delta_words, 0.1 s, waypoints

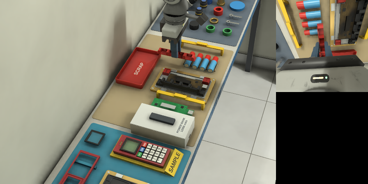R 61 841 1036, 1 100 -1, -40 -1 -92, 16. Camera 896, -5 70 71, 100 7 0

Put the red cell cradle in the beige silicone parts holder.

R left 20 down 15 away 65 tipaway 1 close 16
